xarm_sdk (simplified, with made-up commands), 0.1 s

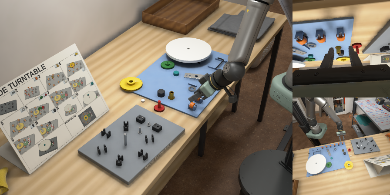R 495 -137 77, 29 -57 -77, 89 45 0, 36. Base. Camera 1254 827 1003, -39 -69 -61, -87 50 -1
arm.set_servo_cartesian([494.6, -136.8, 76.5, -180.0, 39.9, 116.7])
arm.set_gripper_position(278)
base.move(0.0, 0.0, 0.0)

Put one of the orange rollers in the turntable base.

arm.set_servo_cartesian([496.0, -136.5, 59.5, -179.8, 39.8, 116.9])
base.move(-0.1, 0.0, 0.0)
